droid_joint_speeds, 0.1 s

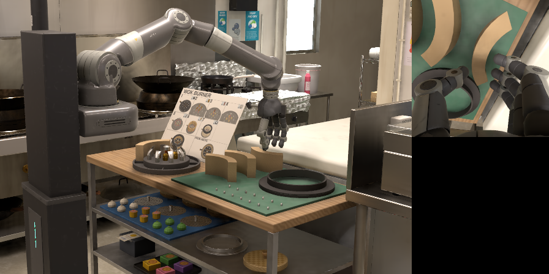R joints -22 67 -45 69 29 72 -67, 756 -16 124, 3 1 -100, 94 35 4, 44, tips 0 -35 176, 30 33 178, 0 32 178, -30 33 178. Torso joints 888. Camera -743 -1750 632, 56 80 -21, 82 -57 1

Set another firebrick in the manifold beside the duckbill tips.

[-0.16, -0.20, -0.07, 0.28, -0.02, -0.02, 0.14, 0.74, 0.000, 0.038, -0.009, 0.000, -0.027, -0.009, 0.000, -0.011, 0.001, 0.000, -0.027, -0.009, 0.000]
